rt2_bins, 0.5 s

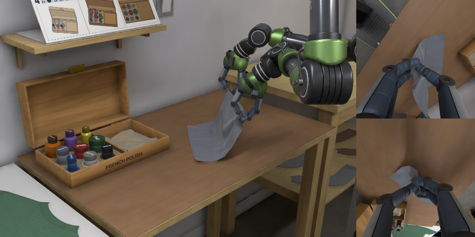R 502 37 966, 1 20 -98, -95 -29 -7, 0, tips 0 -4 141, 12 3 143, -12 8 145. L 311 173 965, 18 8 -98, 75 64 19, 0, tips 0 7 143, 12 0 145, -12 0 145. Base. Camera -577 1216 1527, 70 -60 -39, -65 -76 1

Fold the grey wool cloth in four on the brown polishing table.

0 107 98 99 125 131 119 255 128 128 128 128 128 128 128 128 128 107 98 99 126 130 125 255 128 128 128 128 128 128 128 128 128 128 128 128
